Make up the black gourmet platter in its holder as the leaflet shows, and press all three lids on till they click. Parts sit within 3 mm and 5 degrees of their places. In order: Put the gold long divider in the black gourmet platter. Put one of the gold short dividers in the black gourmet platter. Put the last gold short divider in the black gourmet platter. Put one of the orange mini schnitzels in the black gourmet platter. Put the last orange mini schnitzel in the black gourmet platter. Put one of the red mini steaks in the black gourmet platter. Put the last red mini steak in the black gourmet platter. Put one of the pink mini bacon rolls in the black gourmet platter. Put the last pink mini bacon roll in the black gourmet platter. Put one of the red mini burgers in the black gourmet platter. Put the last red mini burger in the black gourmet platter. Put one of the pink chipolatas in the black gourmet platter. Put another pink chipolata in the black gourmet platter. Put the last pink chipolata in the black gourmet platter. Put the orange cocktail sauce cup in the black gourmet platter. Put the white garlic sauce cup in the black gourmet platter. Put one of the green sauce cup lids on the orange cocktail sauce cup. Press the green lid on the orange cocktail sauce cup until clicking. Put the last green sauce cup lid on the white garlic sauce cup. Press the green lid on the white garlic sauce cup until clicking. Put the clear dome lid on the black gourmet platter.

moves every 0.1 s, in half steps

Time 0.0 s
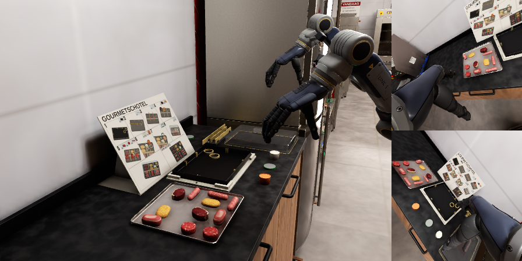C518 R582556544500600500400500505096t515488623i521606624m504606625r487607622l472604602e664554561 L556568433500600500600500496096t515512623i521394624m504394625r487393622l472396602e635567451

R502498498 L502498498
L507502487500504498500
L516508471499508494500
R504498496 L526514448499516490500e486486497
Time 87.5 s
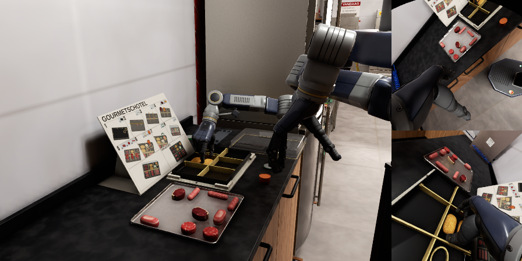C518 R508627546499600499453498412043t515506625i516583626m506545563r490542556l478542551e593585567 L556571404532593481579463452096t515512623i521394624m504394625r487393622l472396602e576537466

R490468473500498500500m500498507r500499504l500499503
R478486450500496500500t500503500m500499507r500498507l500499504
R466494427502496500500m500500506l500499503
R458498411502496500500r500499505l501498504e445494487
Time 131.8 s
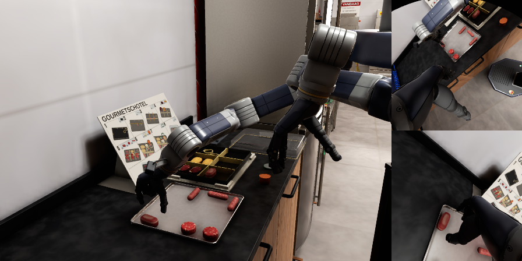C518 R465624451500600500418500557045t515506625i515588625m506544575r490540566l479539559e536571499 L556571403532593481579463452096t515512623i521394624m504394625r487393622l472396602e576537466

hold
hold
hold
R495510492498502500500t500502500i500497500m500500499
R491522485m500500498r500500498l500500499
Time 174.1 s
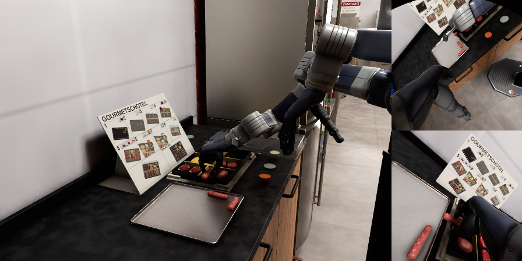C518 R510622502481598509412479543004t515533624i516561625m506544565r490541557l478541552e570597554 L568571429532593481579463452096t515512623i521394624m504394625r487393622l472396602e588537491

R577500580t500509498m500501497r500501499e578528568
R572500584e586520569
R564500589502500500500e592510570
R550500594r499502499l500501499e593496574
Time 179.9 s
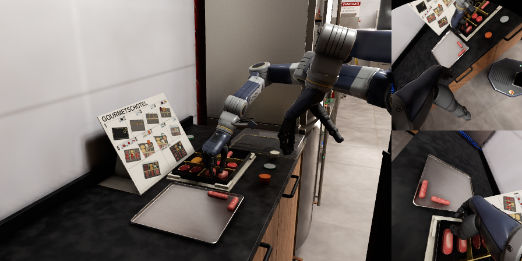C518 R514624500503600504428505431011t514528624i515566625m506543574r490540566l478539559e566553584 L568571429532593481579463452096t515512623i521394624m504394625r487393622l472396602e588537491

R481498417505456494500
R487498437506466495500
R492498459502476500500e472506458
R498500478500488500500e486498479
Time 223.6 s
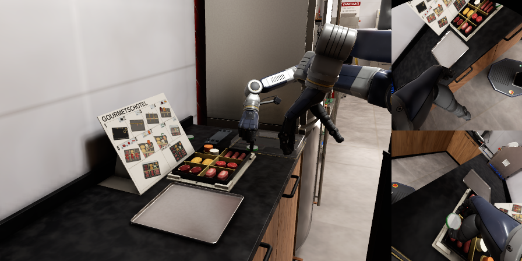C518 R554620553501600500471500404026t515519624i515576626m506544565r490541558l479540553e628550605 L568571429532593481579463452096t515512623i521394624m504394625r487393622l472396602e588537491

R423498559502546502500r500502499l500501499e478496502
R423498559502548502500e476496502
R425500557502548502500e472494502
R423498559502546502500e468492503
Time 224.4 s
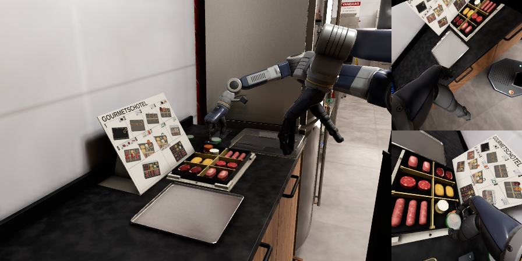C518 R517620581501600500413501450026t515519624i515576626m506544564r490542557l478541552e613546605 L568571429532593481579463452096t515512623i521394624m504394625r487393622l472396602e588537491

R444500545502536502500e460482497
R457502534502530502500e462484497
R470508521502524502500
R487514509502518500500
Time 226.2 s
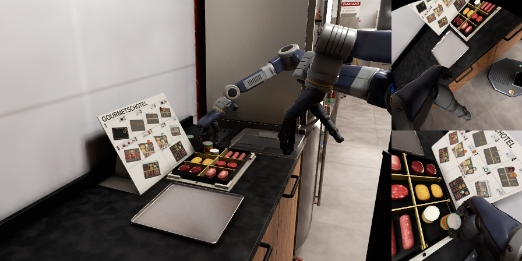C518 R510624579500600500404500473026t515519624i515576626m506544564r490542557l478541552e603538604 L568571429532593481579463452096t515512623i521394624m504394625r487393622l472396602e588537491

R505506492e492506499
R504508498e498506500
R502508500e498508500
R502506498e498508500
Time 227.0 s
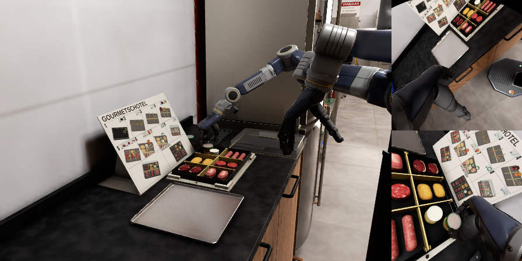C518 R511626578500600500404500473026t515519624i515576626m506544564r490542557l478541552e602539604 L568571429532593481579463452096t515512623i521394624m504394625r487393622l472396602e588537491

Rt500505499i500494499
Rt500502500i500498500
Rt500499500i500501500
Rt500498500i500502500
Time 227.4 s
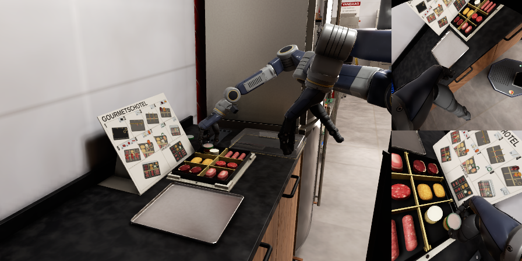C518 R511626578500600500404500473027t515518624i515577626m506544564r490542557l478541552e602539604 L568571429532593481579463452096t515512623i521394624m504394625r487393622l472396602e588537491

Rt500497500i500503500
Rt500496500i500504500
Ri500503500m500500502r500500502l500500502
Ri500501500m500500506r500498503
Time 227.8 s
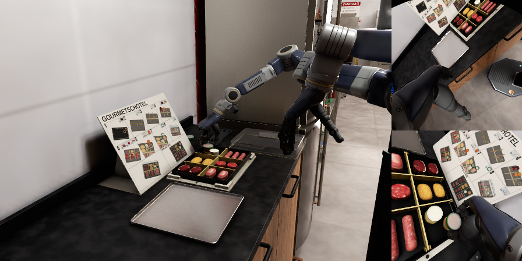C518 R511626578500600500404500473033t515514624i515581626m506544565r490542558l478541552e602539604 L568571429532593481579463452096t515512623i521394624m504394625r487393622l472396602e588537491

R502496498m500500506r500497504l501497503
R502488498m500500506r500498504l501498503
R500478498m500500504r500499503l500500502
R485482493m500500503r500500502l500500502
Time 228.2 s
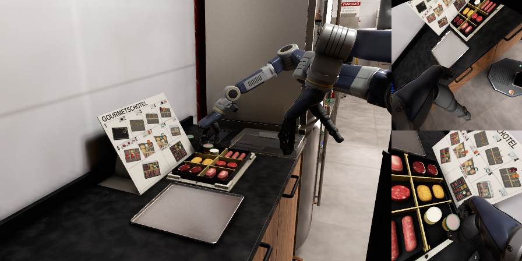C518 R510624578500600500404500473034t515514624i515581626m506544573r490540563l479539556e603538604 L568571429532593481579463452096t515512623i521394624m504394625r487393622l472396602e588537491

R471490488r500500502
R467498485r500500502l501499503
R471502488
R483508493r500501502
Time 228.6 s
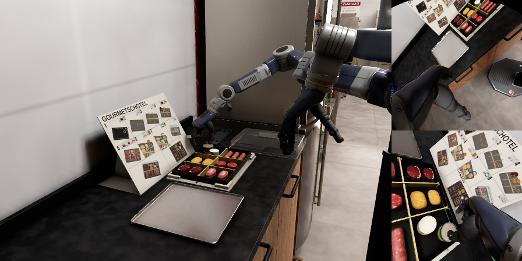C518 R503624576500600500404500473034t515514624i515580626m506544574r490540565l479539559e596539602 L568571429532593481579463452096t515512623i521394624m504394625r487393622l472396602e588537491

R496512496
R502512498
R504518498e490506497
R504524500
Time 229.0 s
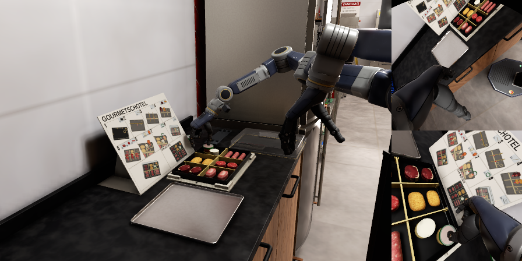C518 R502625575500600500404500474035t515512624i515580626m506544574r490540566l479539560e594540602 L569571429532593481579463452096t515512623i521394624m504394625r487393622l472396602e588537491

R504526500500500500500
R506526499
Rt500503501
R506526501
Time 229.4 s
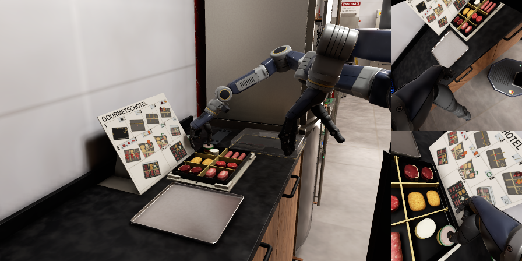C518 R502625575501600501404502474036t514511624i515580626m506544574r490540566l479539560e593540602 L569571428532593481579463452096t515512623i521394624m504394625r487393622l472396602e588537491

Rt501504501
hold
Rt501505501
R506524501
R506516501t501505501
R506504499
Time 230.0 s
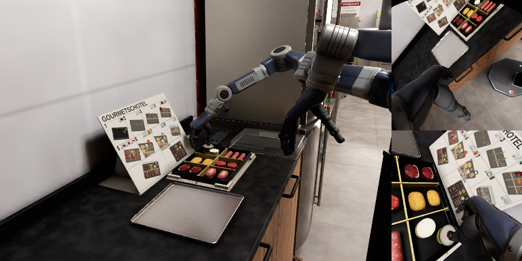C518 R502625575502600501404502474034t515513625i515580626m506544574r490540566l479539560e593540601 L568571428532593481579463452096t515512623i521394624m504394625r487393622l472396602e588537491

R506490499t501505500
R504476500
R504470498t500500499
R506474495t500497500
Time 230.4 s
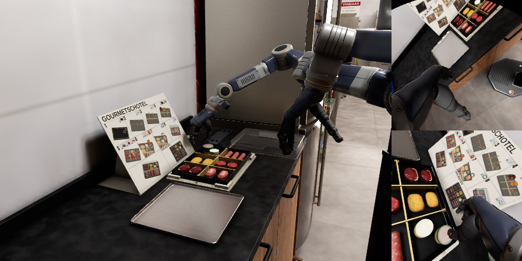C518 R503621576501600500404501474031t516516624i515580626m506544574r490540566l479539560e596538602 L568571429532593481579463452096t515512623i521394624m504394625r487393622l472396602e588537491

hold
R502496498
hold
hold
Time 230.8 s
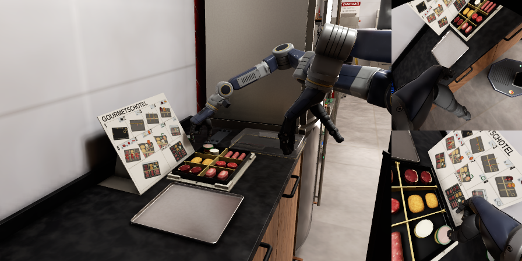C518 R503620576500600500404500474033t515514625i515580626m506544574r490540566l479539560e596537602 L568571429532593481579463452096t515512623i521394624m504394625r487393622l472396602e588537491

hold
hold
hold
hold
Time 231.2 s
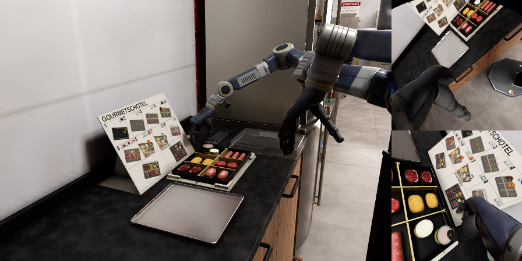C518 R503620575500600500404500474034t515514625i515580626m506544574r490540566l479539560e596537602 L568571429532593481579463452096t515512623i521394624m504394625r487393622l472396602e588537491

Re498510500
R502498498e508538505
Re519562508 Le502500502
Re518568504
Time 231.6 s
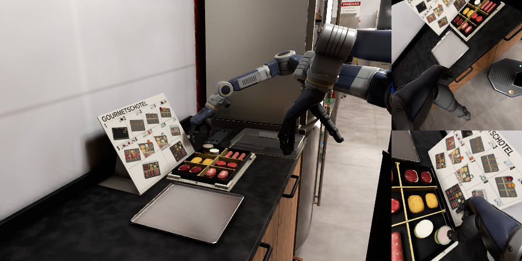C518 R502620575500600500404500474034t515514625i515580626m506544574r490540566l479539560e599544603 L568571429532593481579463452096t515512623i521394624m504394625r487393622l472396602e588537491

Re514574499
Re516576495
Re511576489
Re507564487
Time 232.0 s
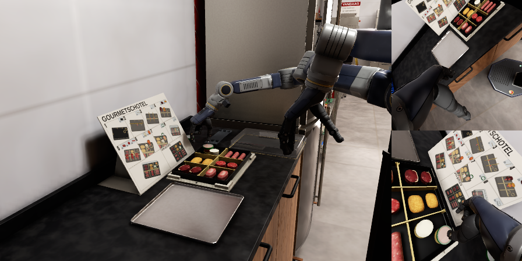C518 R503620575500600500404500474034t515514625i515580626m506544574r490540566l479539560e603560602 L568571429532593481579463452096t515512623i521394624m504394625r487393622l472396602e588537491

hold
hold
hold
hold
R508496517500506500500t499497500i500502500
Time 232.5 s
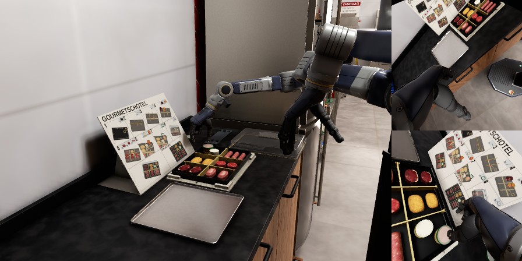C518 R503620575500600500404500474034t515514625i515580626m506544574r490540566l479539560e603564601 L568571429532593481579463452096t515512623i521394624m504394625r487393622l472396602e588537491

R511494539500514500500
R514492567500522500500
R514490587500530500500
R507490600500534500500e514490505
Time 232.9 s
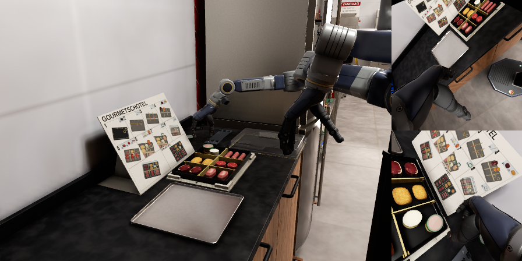C518 R505618590500600500401500490037t515511625i515582626m506544574r490540566l479539560e608564602 L568571429532593481579463452096t515512623i521394624m504394625r487393622l472396602e588537491

R497492603502534500500e500484504
R485494602502534500500e482490500
R472496599500536500500e465494495
R466498597502534500500e453492492
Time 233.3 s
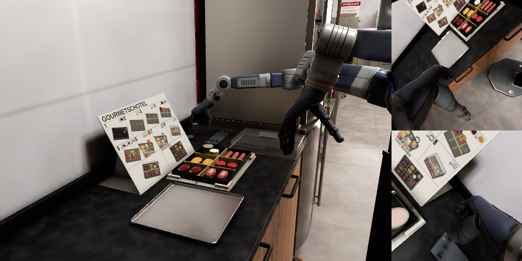C518 R503617610501600499401501513037t515511625i515582626m506544574r490540566l479539560e605562602 L568571429532593481579463452096t515512623i521394624m504394625r487393622l472396602e588537491

R462498596502534502500e445490489
R463496587502532502500e438488485
R469500577502528500500e436492479
R477510558502526500500e444498479
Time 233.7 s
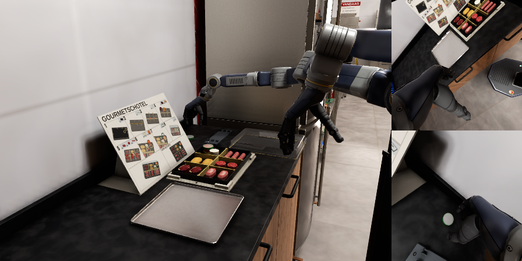C518 R494618633501600499408501540037t515511625i515582626m506544574r490540566l479539560e592559599 L568571429532593481579463452096t515512623i521394624m504394625r487393622l472396602e588537491

R483522540502522502500
R492524521502516502500
R498522504502512500500
R502512498
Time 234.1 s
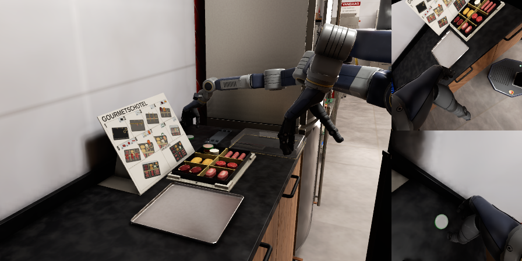C518 R491623639501600499414501552037t515511625i515582626m506544574r490540566l479539560e586561596 L568571429532593481579463452096t515512623i521394624m504394625r487393622l472396602e588537491

hold
hold
hold
hold
R499514490
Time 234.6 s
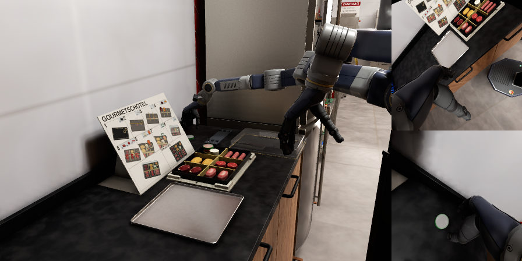C518 R491624639501600500415501552037t515511625i515582626m506544574r490540566l479539560e586561596 L568571429532593481579463452096t515512623i521394624m504394625r487393622l472396602e588537491

R495530484500500502500
R492540481
R492540481
R497534486
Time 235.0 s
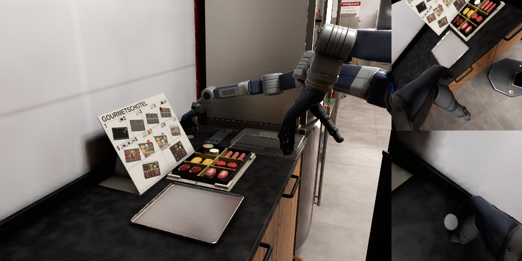C518 R489632636500600500415500552037t515511625i515582626m506544574r490540566l479539560e583565594 L568571429532593481579463452096t515512623i521394624m504394625r487393622l472396602e588537491

R499524492
hold
R504500498
hold
hold
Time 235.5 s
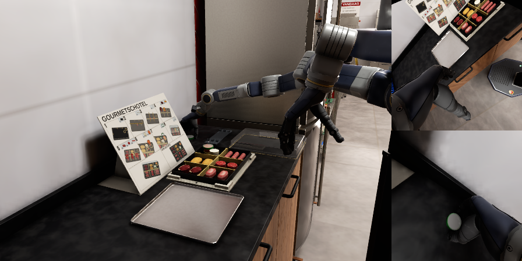C518 R489636635500600500415500552037t515511625i515582626m506544574r490540566l479539560e582567593 L568571429532593481579463452096t515512623i521394624m504394625r487393622l472396602e588537491

Rt500504500i500496500
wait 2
Rt500504500i500495500
Ri500495500
Rt500504500i500495500
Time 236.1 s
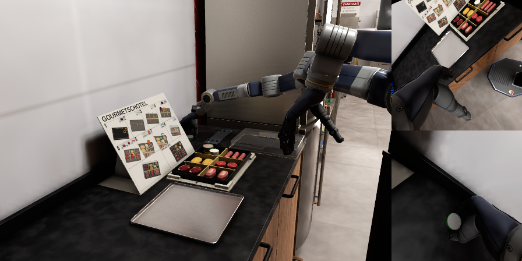C518 R489635635500600500415500552031t515515625i515578626m506544574r490540566l479539560e582567593 L568571429532593481579463452096t515512623i521394624m504394625r487393622l472396602e588537491

Rt500504500i500494500
Rt500505500i500493500
Rt500501499i500497499
Rt501505499i501494499m500500499r500500499l500501499
Rt500508498i501491498m500500497r500500497l500500498
